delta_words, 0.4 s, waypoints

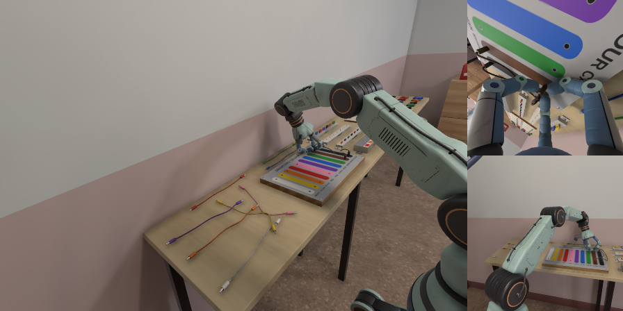R 321 460 979, 50 86 3, -51 27 81, 18, tips 0 -19 133, 12 6 131, -16 10 133. Base. Camera 495, -4 42 91, 100 9 0

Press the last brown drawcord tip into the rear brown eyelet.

R right 0 tipaway 2 cw 11 tipleft 6 open 4t500500500i506503503m500500500 B500500500
